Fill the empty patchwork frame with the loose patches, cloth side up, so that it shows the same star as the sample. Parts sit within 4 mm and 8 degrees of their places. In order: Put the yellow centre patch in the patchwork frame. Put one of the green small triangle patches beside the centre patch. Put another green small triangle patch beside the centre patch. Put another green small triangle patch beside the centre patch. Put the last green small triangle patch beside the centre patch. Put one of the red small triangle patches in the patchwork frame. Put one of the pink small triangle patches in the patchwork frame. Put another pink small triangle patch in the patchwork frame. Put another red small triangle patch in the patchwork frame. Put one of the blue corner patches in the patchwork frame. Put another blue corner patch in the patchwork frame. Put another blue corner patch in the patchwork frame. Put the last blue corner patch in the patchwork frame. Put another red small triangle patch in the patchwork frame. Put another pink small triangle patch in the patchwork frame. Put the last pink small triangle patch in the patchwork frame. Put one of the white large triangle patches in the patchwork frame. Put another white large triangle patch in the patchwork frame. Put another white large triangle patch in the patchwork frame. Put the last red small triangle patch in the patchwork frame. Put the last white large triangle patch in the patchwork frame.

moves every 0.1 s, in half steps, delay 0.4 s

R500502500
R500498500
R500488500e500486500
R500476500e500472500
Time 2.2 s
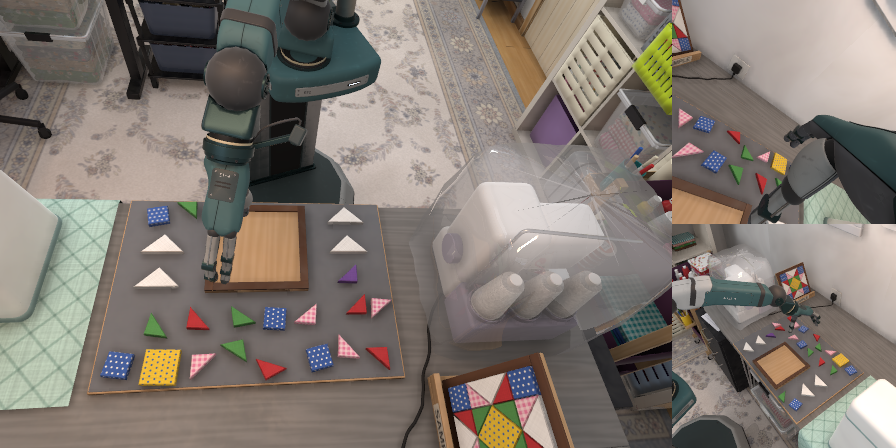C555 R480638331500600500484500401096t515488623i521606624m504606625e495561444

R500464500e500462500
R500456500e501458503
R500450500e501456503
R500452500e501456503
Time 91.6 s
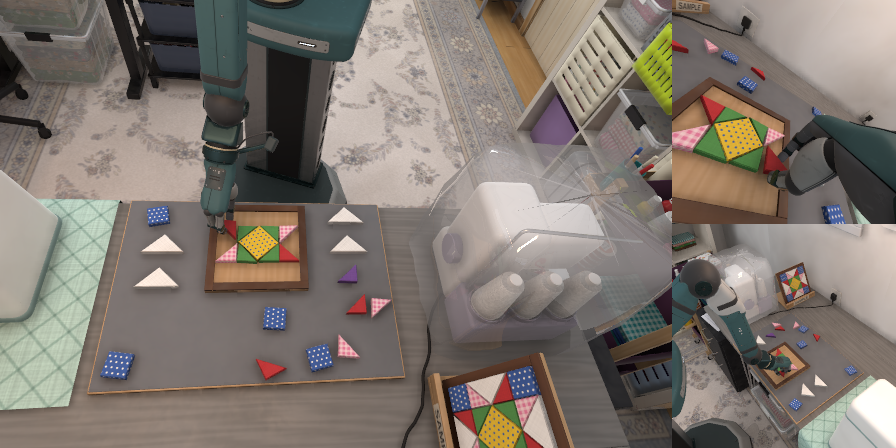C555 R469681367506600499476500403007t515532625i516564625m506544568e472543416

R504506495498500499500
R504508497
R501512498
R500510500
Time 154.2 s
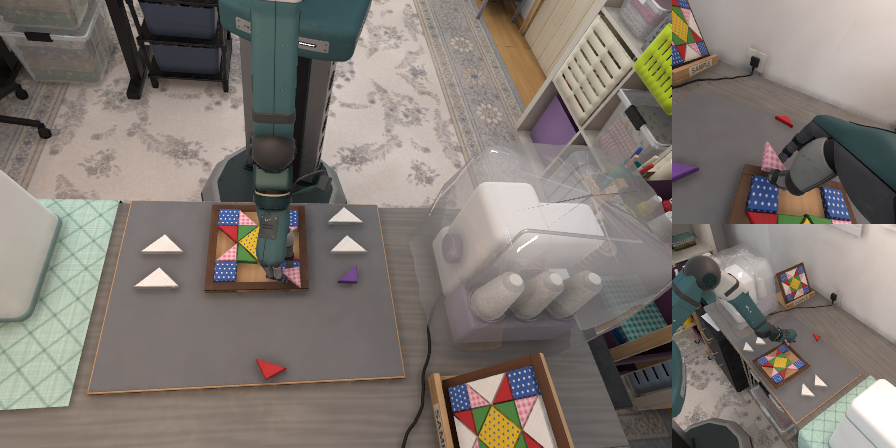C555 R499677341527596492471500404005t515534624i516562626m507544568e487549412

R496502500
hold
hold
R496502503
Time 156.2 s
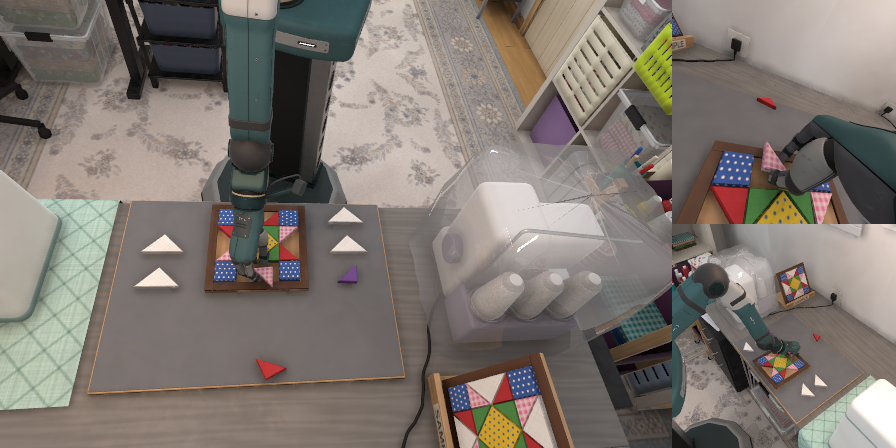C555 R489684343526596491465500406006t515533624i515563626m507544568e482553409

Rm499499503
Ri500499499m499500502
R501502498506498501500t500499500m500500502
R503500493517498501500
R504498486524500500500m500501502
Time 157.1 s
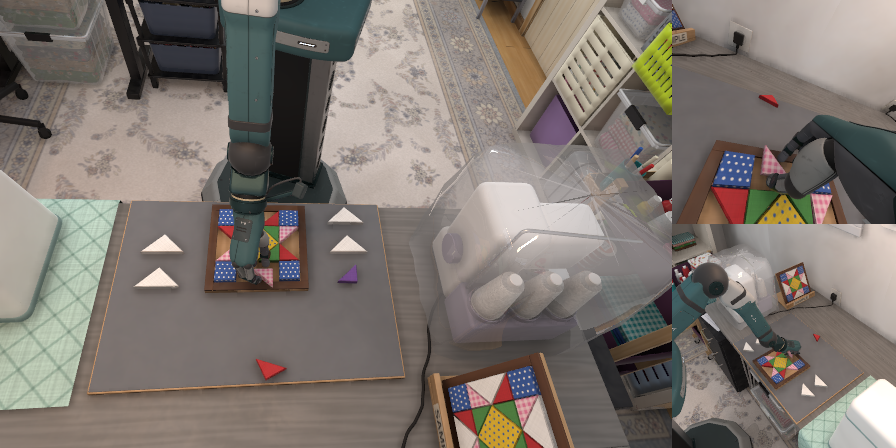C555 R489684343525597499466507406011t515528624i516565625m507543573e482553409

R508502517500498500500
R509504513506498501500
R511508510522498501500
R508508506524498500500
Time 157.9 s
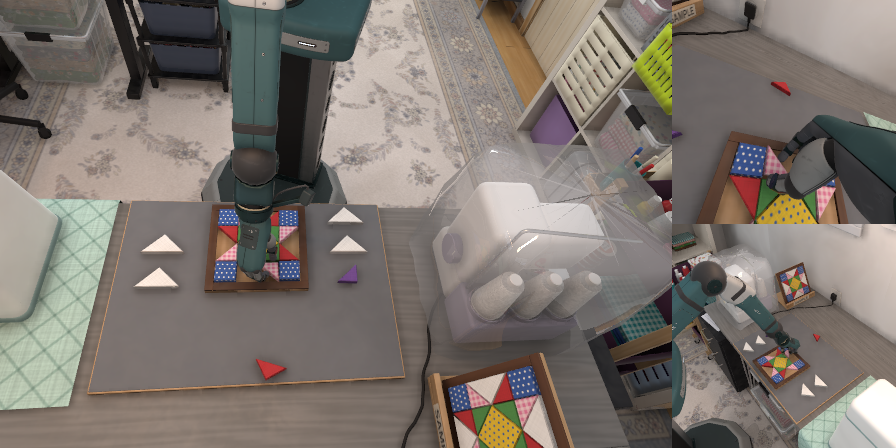C555 R492684346525595518468526409011t515528624i516565625m507544574e484552409

R497482496500500500500
R497478496
R499488497
hold
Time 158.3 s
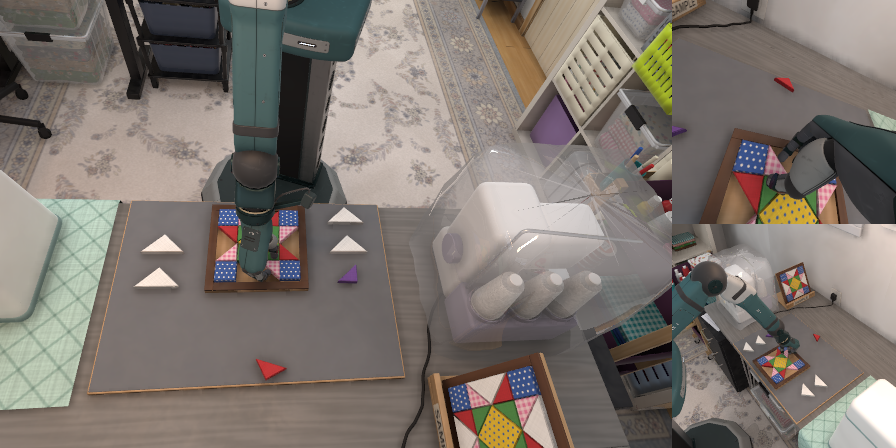C555 R493684347525594524469531410011t515528624i516565625m507544574e484553409

hold
hold
R509492509497494501500t500489500i499511500
R523482522496486503500
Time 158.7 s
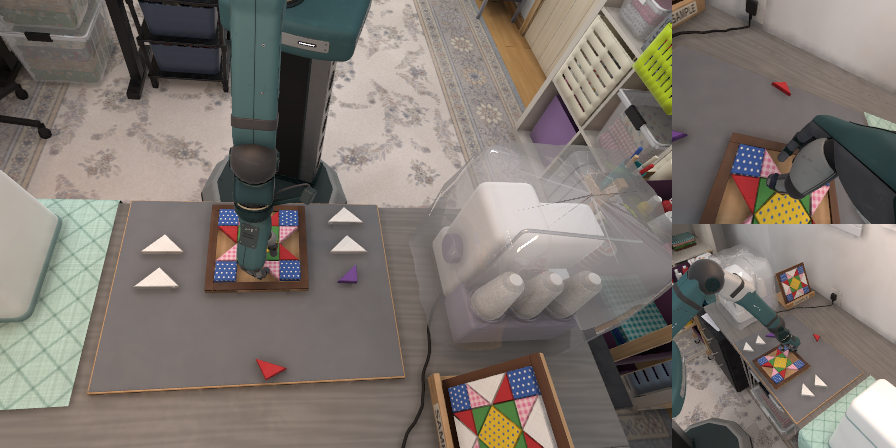C555 R493680346525594524469531410011t515528624i516565625m507544574e484550411

R545484541493474506500i500508500
R565494559488462507500
R580500573484452510500
R590500582481446511500
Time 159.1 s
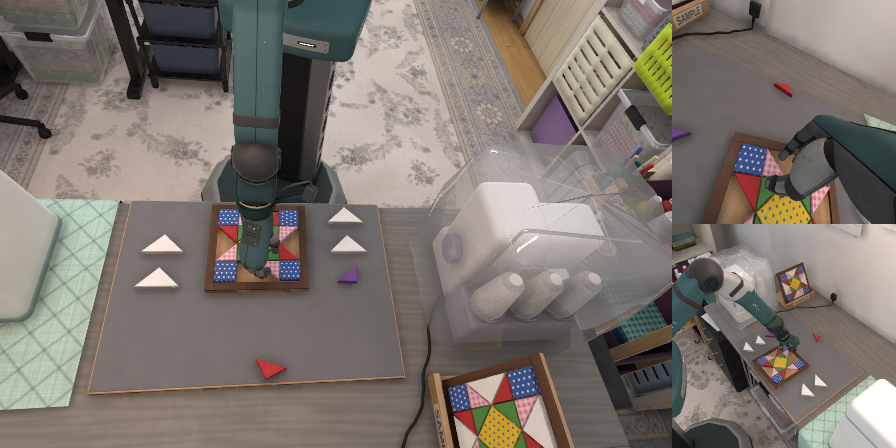C555 R494679347523594523471530409020t515523625i515571625m507544574e485549411

R593500588477444511500
R595504589477444511500
R586512580479450508500
R574524568481458507500
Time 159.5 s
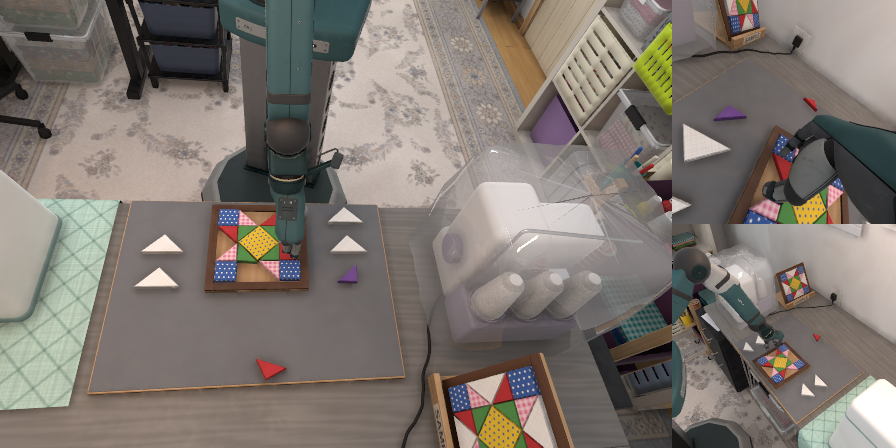C555 R507677360510598519498519402027t515517624i515576625m507544574e491543416

R553532547487470505500
R531536528493484501500
R516524512
R507510503
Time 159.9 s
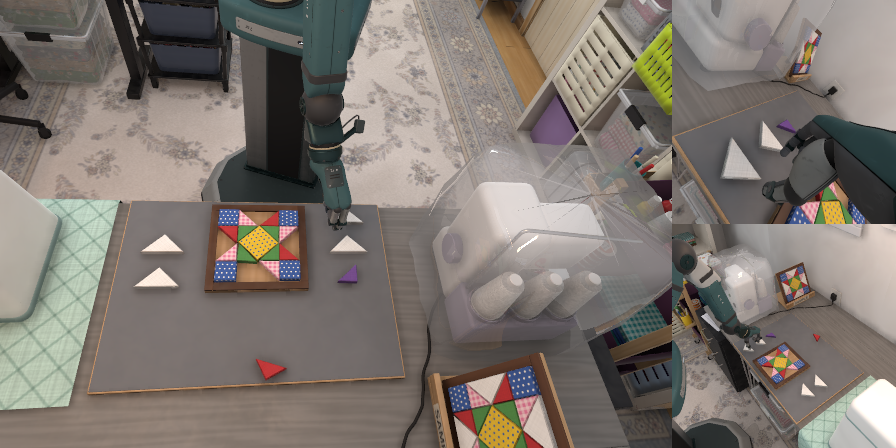C555 R524679377498600503535504407028t515517624i515576625m507544574e503540422

R502502501500500500500
hold
hold
R502518501t501506500i500496500
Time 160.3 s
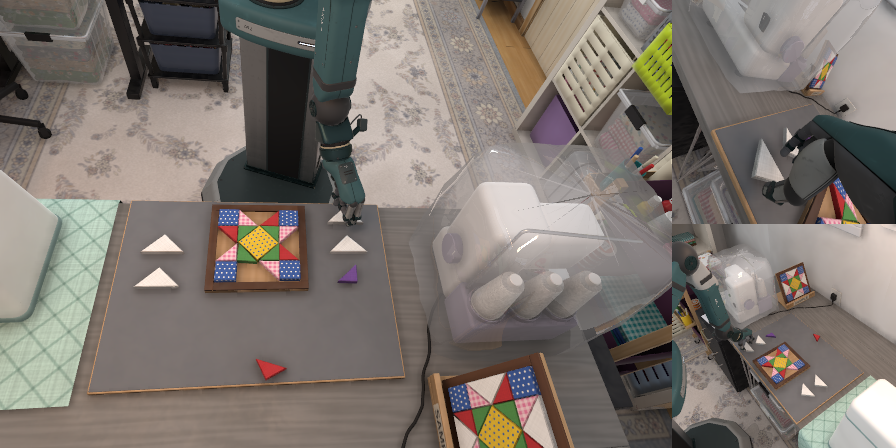C555 R530684382496600498545500411028t515517624i515576625m507544574e510545420

R502530501500498500500
R500526500t500506500i500496500
R500512500t500504500i500496500
Rt500504500i500496500
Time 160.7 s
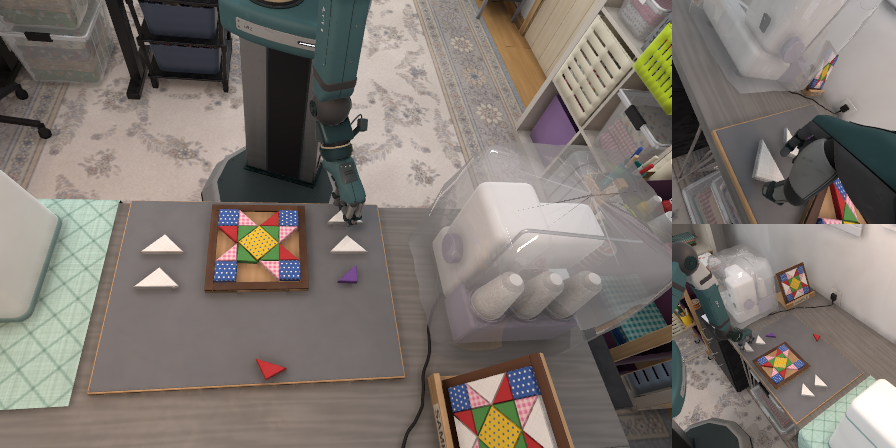C555 R530684382496600498545500411028t515517624i515576625m507544574e510545420

Rt500504500i500496500
Rt500501500i500499500
R498502499501502498500t500503499i500497499m500500498
R496502498505518489500m500500497
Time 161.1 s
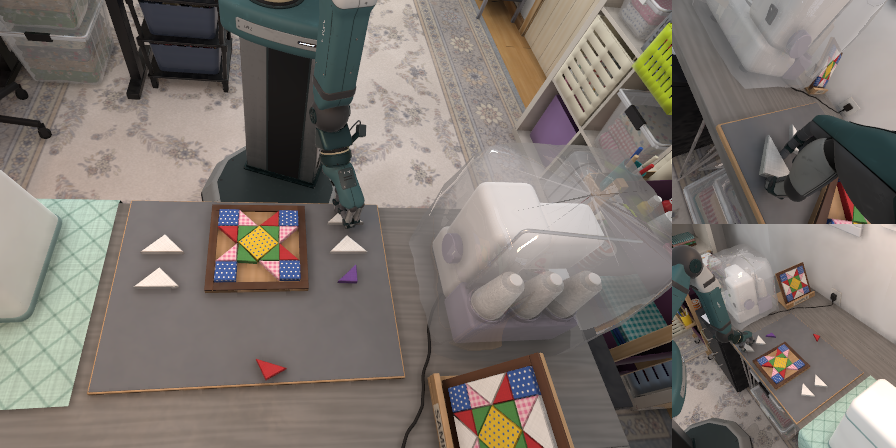C555 R530688382496600498546500411018t515524624i515570625m507544574e511549418

R496504500509538476500t500505499i500495499m500500497
R494504499510546469500m500500497
R492502498506546468500m500500497
R493502501505546467500
R492504503504546464500
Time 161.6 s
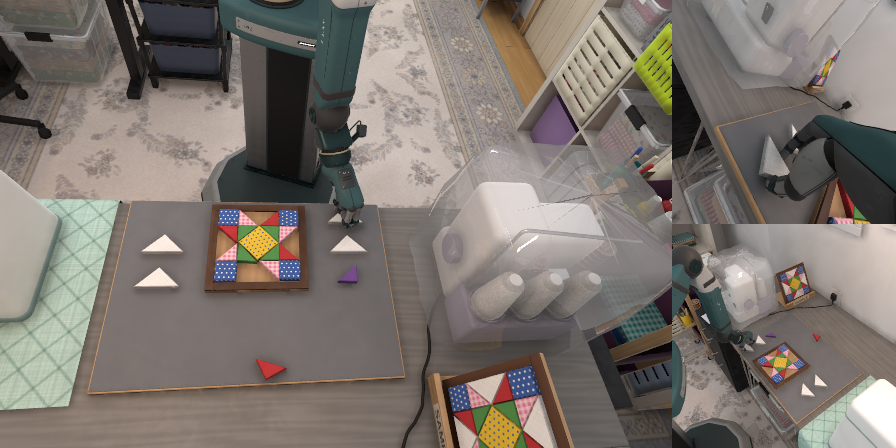C555 R530688382499600500541500409016t515525624i515569625m507544572e511549418

R492506503498544462500
R492506503495540460500
R494506504493538459500
R494508504490534460500
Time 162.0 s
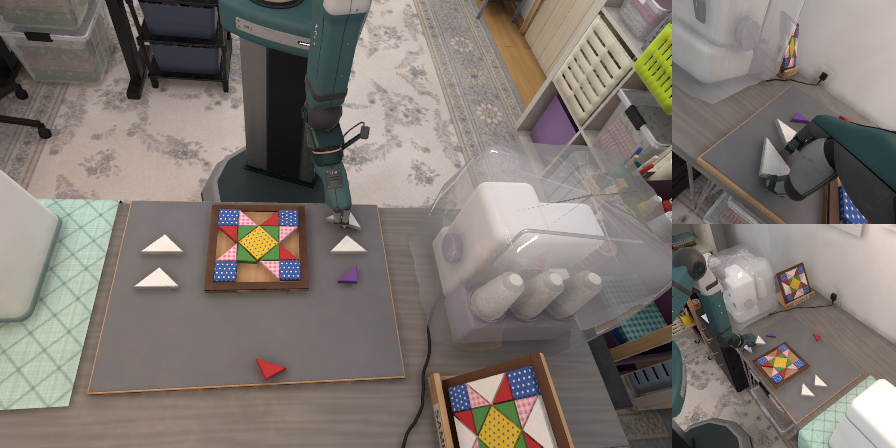C555 R530688382524597502508500400016t515526624i515569625m507544569e509551416

R494506504492520474500
R497500501
R500486500
R500470500500500500500
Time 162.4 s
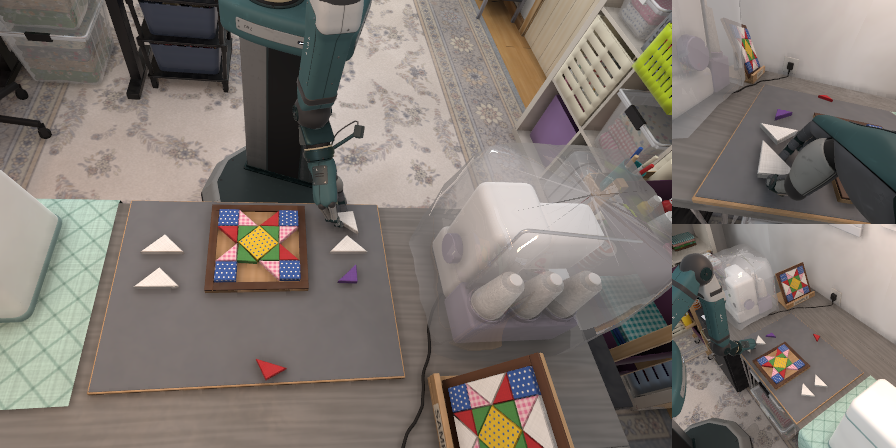C555 R530688382550586488477500403014t515527624i515568625m507544568e509557411

R494462499500502500500
R484464497500504500500
R461468488500510500500
R434476480500518500500
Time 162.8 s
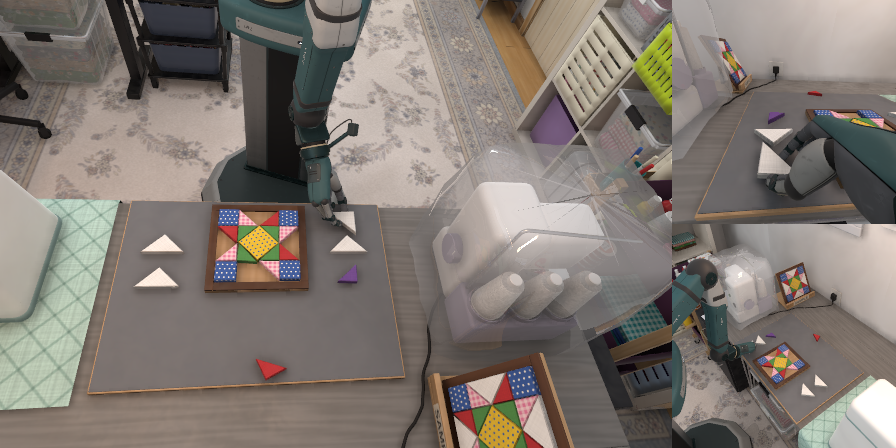C555 R529687382558579481468500405014t515527624i515568625m507544568e509560410

R411488473500524500500
R395498468500528500500
R390502466500530500500
R387502467500530500500
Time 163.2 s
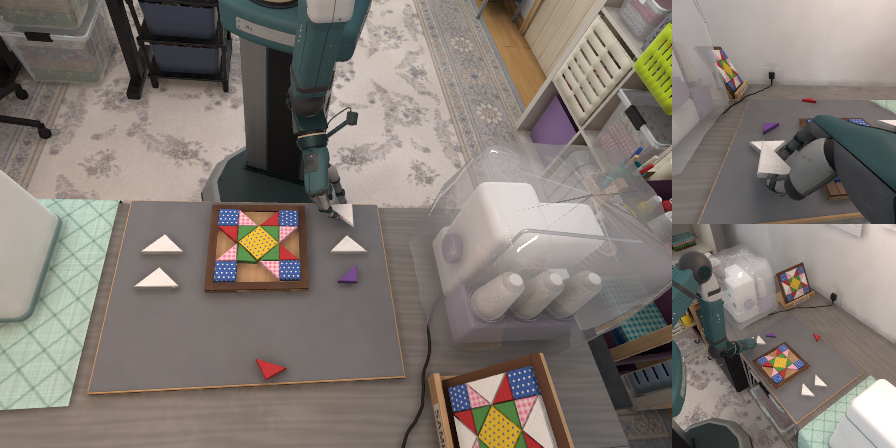C555 R527680382557579479466500406014t515527624i515568625m507544568e505552413

R385502468500530500500
R383502467499528502500
R384502465499528502500
R386504466500528500500
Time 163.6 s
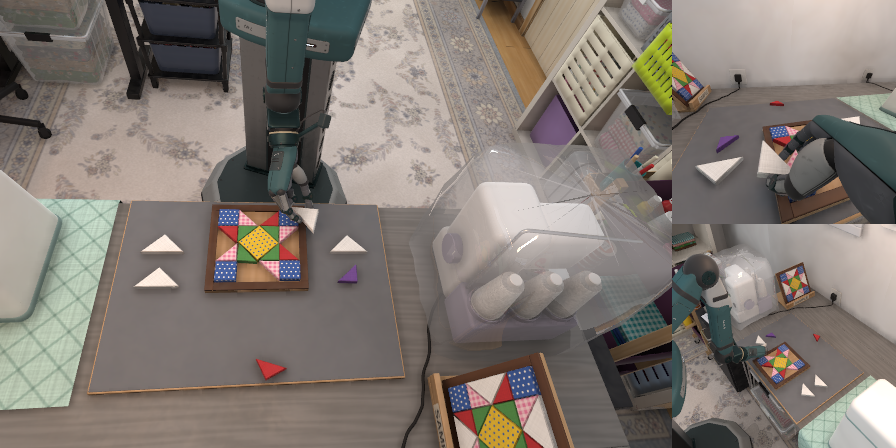C555 R505677375552579468447500415014t515527624i515568625m507544568e491550411

R395508470500524500500
R407512476500520500500
R433520484499514502500
R459526489499508502500
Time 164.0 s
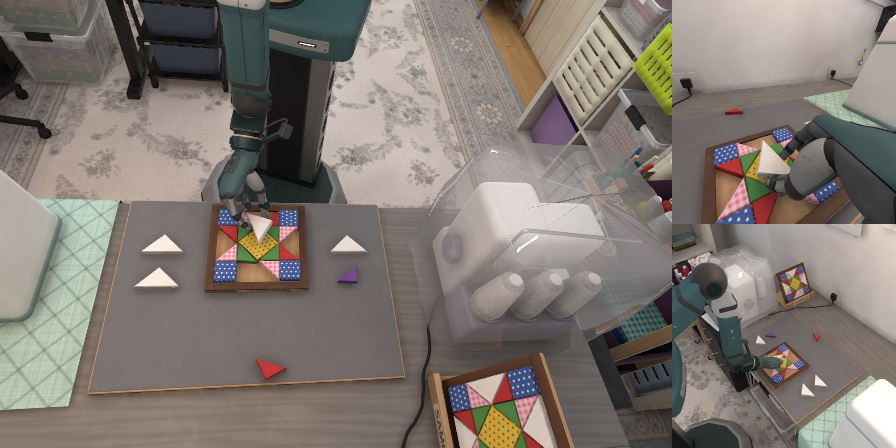C555 R481677367544579457430500428014t515527624i515568625m507544568e476550411

R478518494
R491508500500502500500
hold
hold
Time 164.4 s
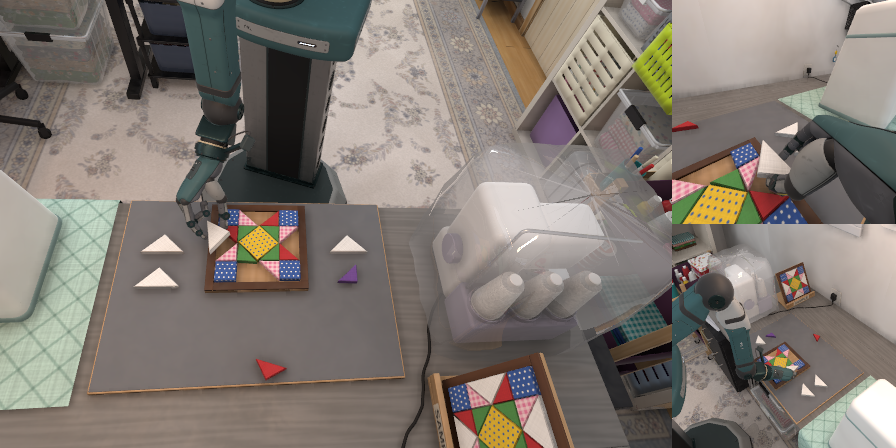C555 R463680361537579451420500440014t515527624i515568625m507544568e465552411

R500506500503498504500
R500512500505496504500
R500514500506496505500
R501514503506494505500
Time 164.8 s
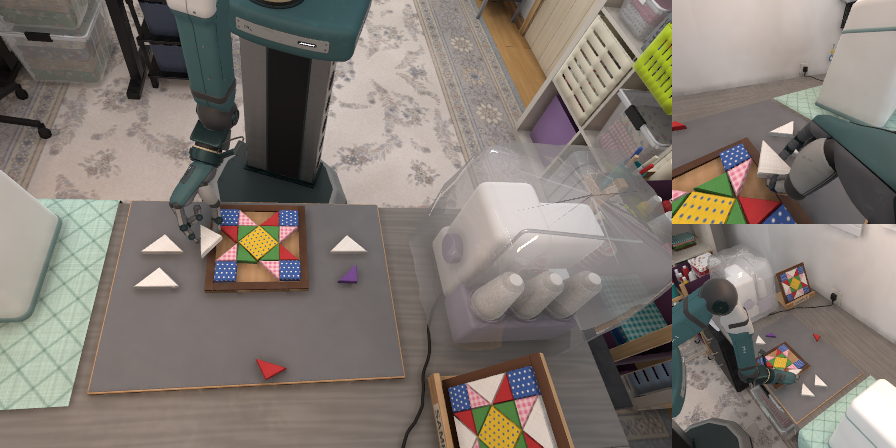C555 R460682361536579450419500441014t515527624i515568625m507544568e464555410

R501510503
hold
hold
hold
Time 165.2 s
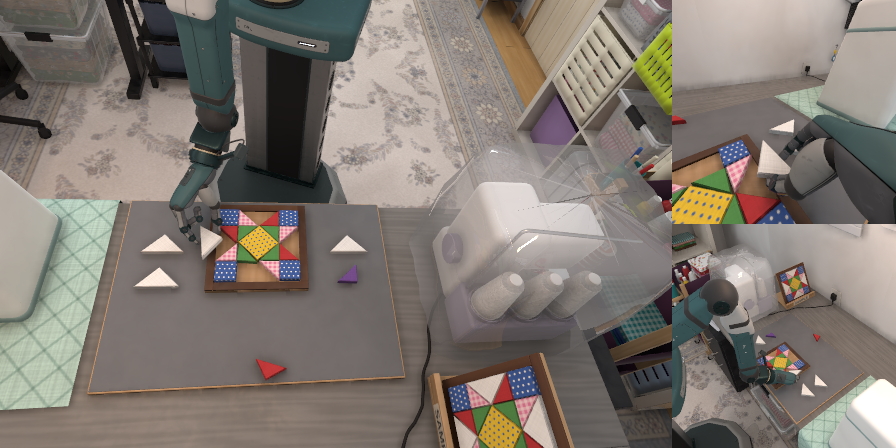C555 R460683361535581454421500439014t515527624i515568625m507544568e464555410

Rt499501500i500498500
Rt501500500i500499500
Rt500498500i500502500
Rt500497500i500503500
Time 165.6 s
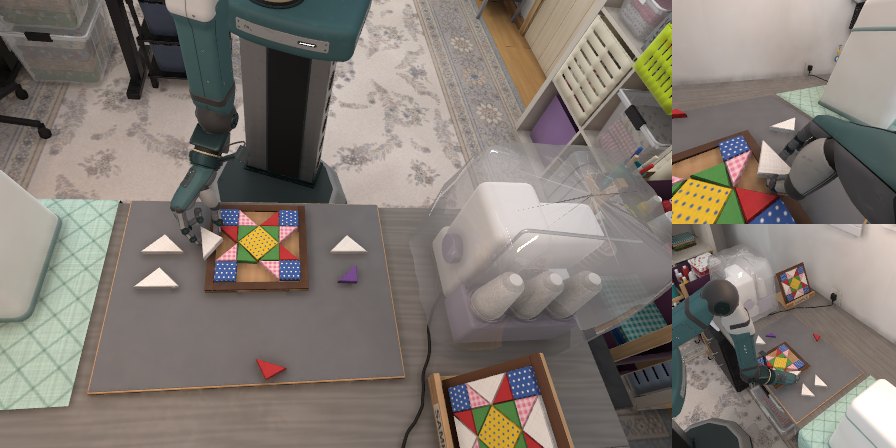C555 R460685361535582455422500438014t515527624i515568625m507544568e464556410

Rt500498500
Rt500498500i500501500m500500502
Rt500498500
Rm500500502
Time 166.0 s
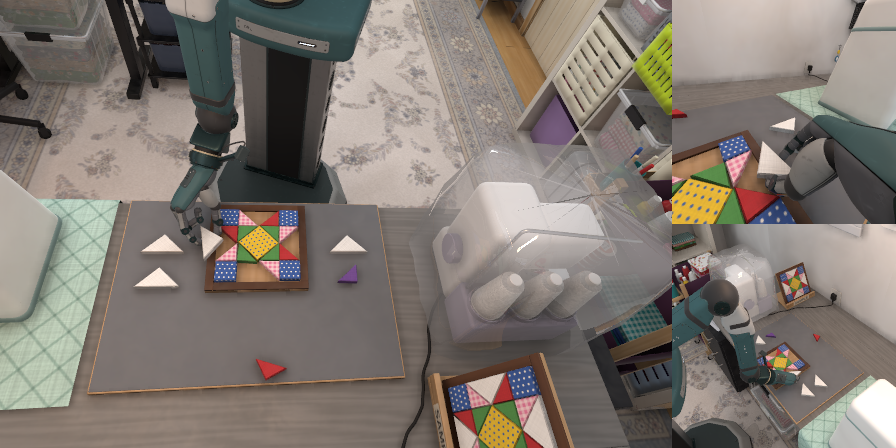C555 R460685361535582455422500438015t515526624i515569625m507544568e464556410

Ri500501500m500500502
Rt500499500m500500502
Rm500500502
R500494500t500497500i500503500m499500502
R500478500t500497500m499500502
R498476499504498502500m500500502
R499486497510492507500
R497496492517482515500
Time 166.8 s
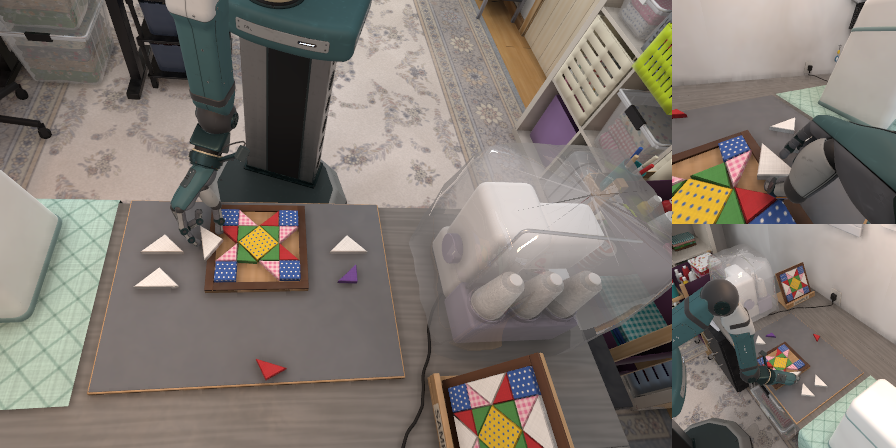C555 R460684361535582455422500438020t515523624i515572625m507544572e464556410

R496498489523474522500
R496498489525464527500
R494498488527456532500
R493498488525452536500
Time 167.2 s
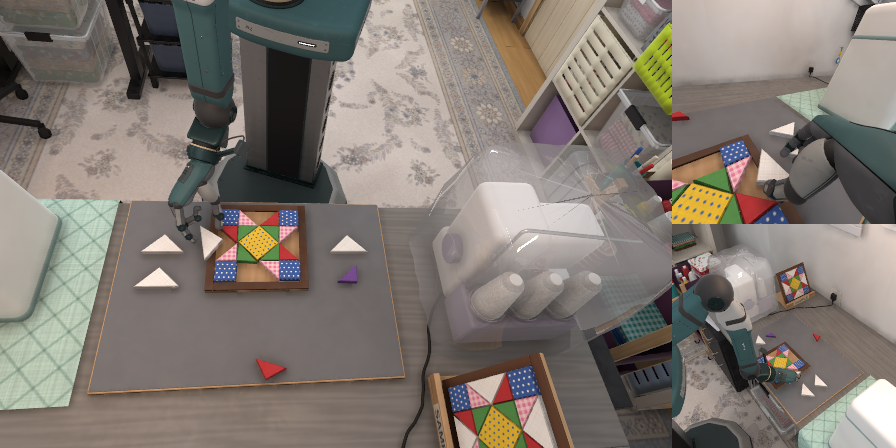C555 R460680361534584459423500436024t515520624i515575625m506543574e464551413

R494500488521448536500
R494500488516448536500
R494500490512446536500
R496502494507448537500
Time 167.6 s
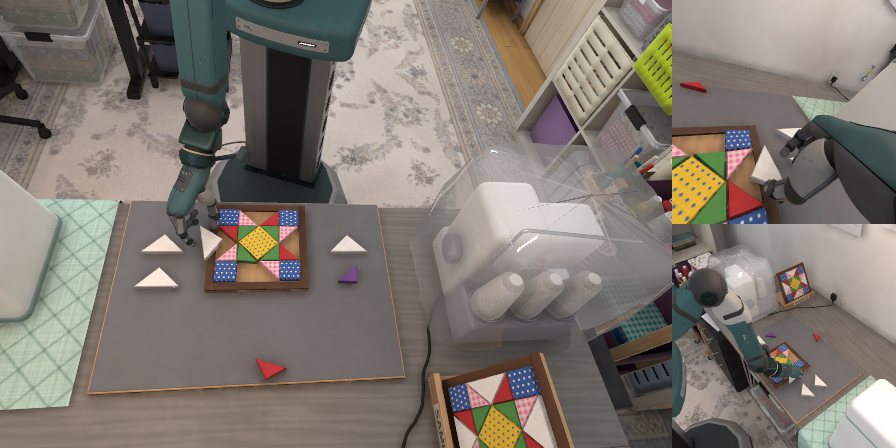C555 R458680360523596483442499419025t515520624i515575625m506543574e465546416

R498502495504454533500
R497502496502464528500
R497504496501474521500
R498512499498484513500
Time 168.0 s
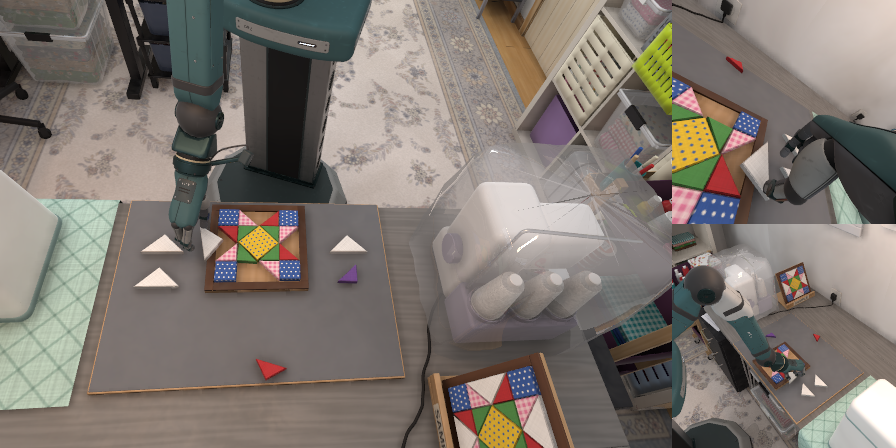C555 R456680358503600499472500404025t515520624i515575625m506543574e466545416

R500526500
R504528502500498500500
R511516501501500498500
R515504501
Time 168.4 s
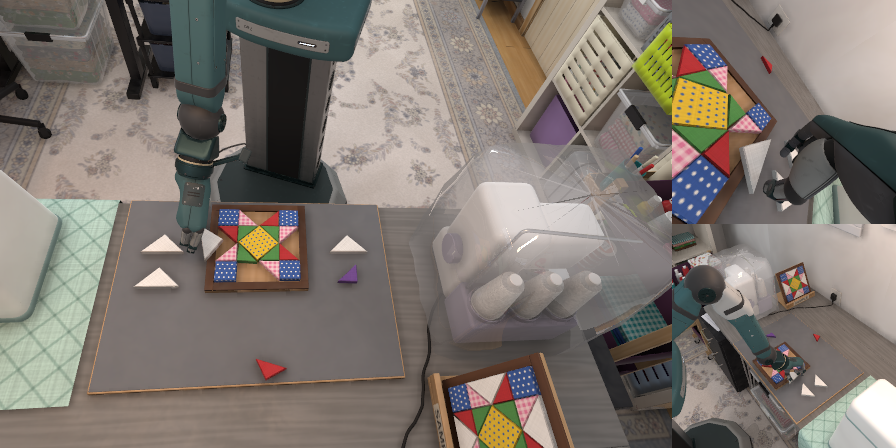C555 R454680357478598499505500400025t515520624i515575625m506543574e467546416

R517502501499500497500
R517502501500500496500
R517502501
R516502503502500496500
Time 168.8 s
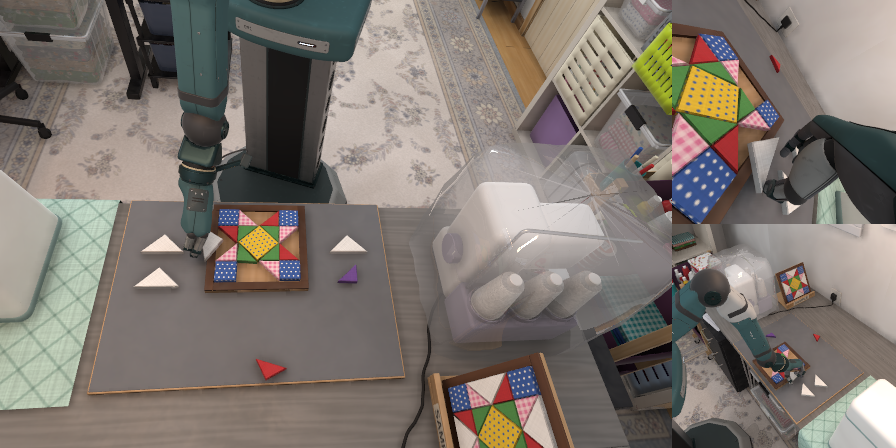C555 R455684357476597498509500400025t515520624i515575625m506543574e467549413

R516502503
R517502501499500497500
R518502500499500497500
R515502501
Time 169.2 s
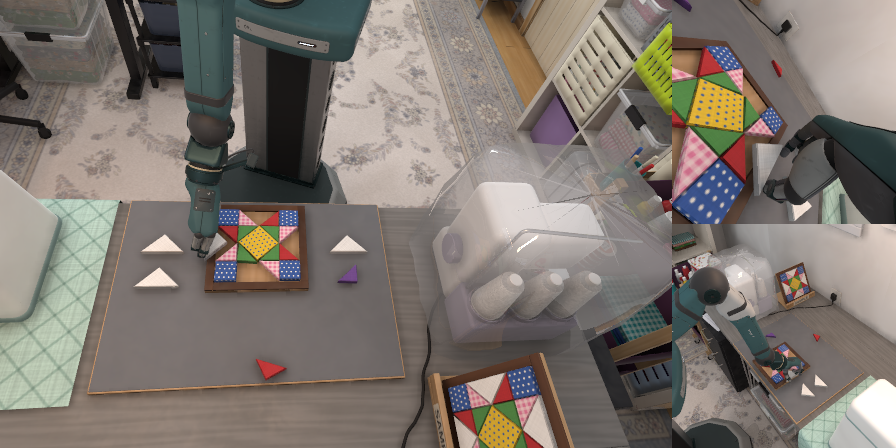C555 R459684357478598498509500400025t515520624i515575625m506543574e469548413

R511502501501500498500
hold
hold
R498494499
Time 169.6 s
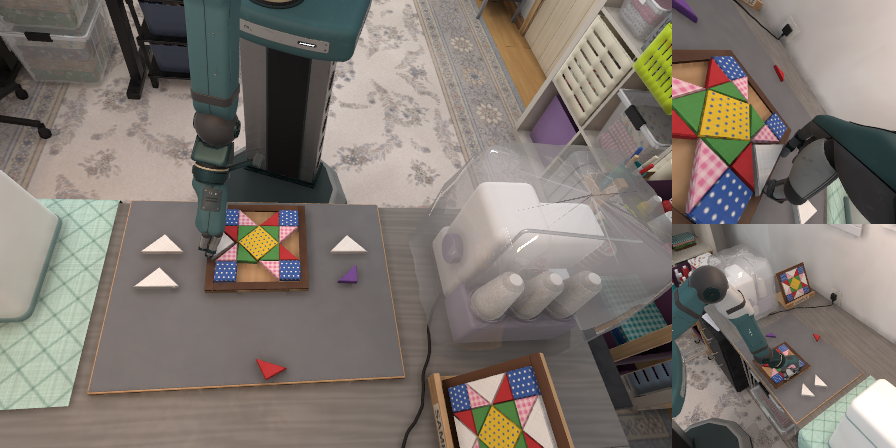C555 R462684358480598498509500400025t515520624i515575625m506543574e471548413

R496480500500502500500
R494478499
R496490500
hold
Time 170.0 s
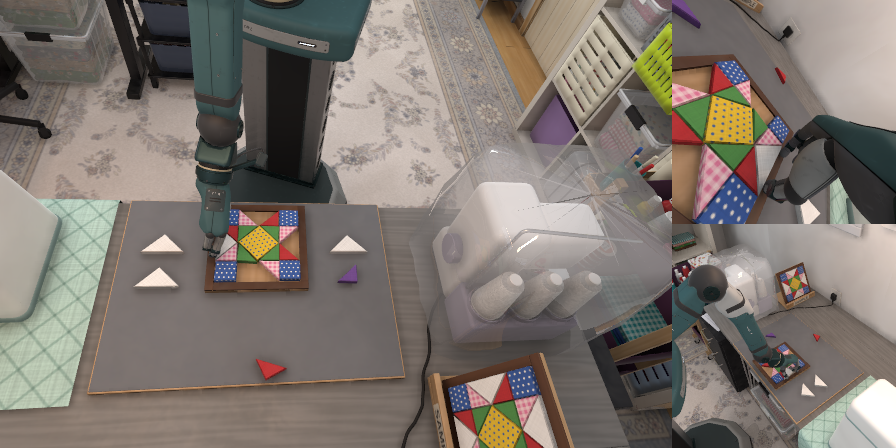C555 R464684358481598498509500400025t515520624i515575625m506543574e471548413

R500502500
hold
R494496499501504498500t500498500i500501500
R481486498500508496500
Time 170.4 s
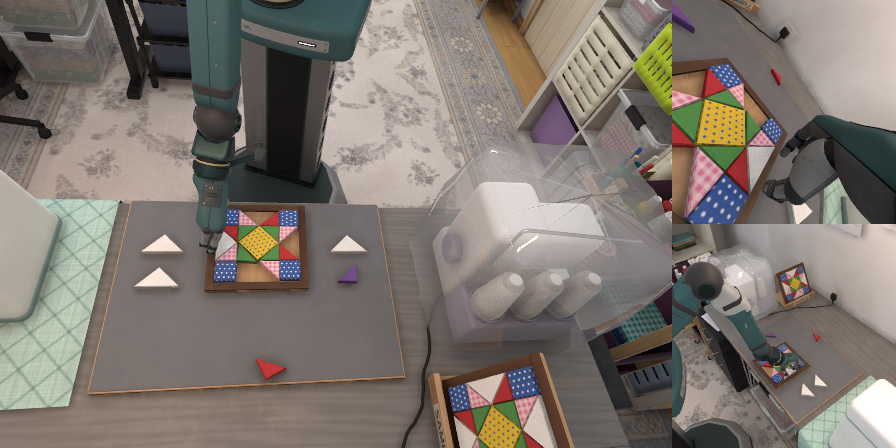C555 R463680358481598498508500400025t515520624i515575625m506543574e471545415

R460484496499520493500i500501500
R435490493500532487500
R418504490499540484500
R413518492497540483500
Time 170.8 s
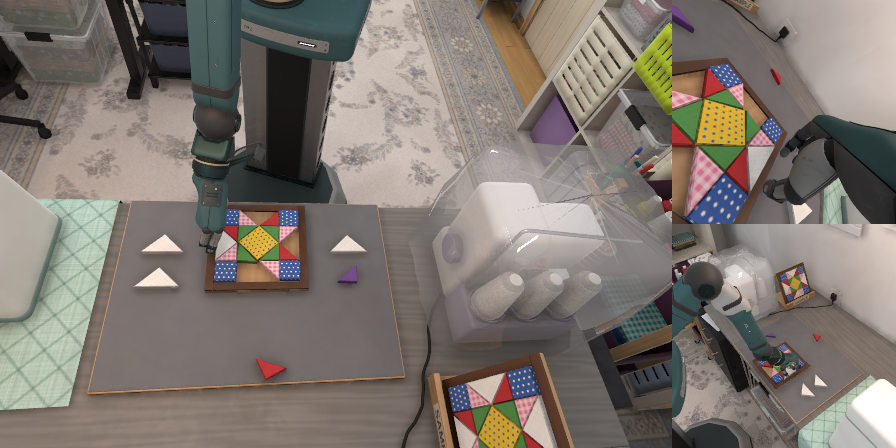C555 R462680358482598499507500400025t515519624i515575625m506543574e471545415

R427528495497532488500
R455532497499520493500
R478528501499510497500
R490516502
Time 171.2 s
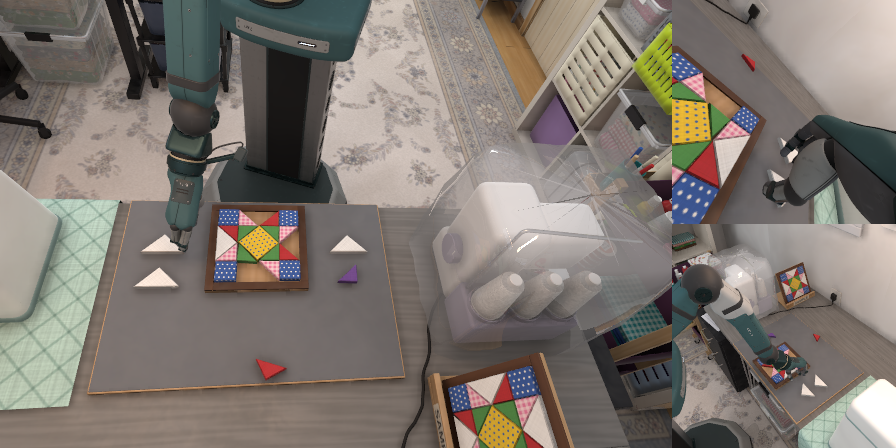C555 R451678356491600501486500401027t515518624i515576625m506543574e465544417

hold
hold
hold
R500516500500500500500t500505500i500495500
